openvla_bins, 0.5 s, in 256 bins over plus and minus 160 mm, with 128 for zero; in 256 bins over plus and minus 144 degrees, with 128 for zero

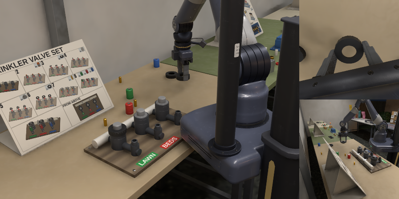R 143 -105 1482, 5 89 45, 25 42 -87, 57. Base. Camera 646, -5 -89 -44

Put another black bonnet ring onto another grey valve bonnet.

99 143 54 127 95 112 114 128 128 128
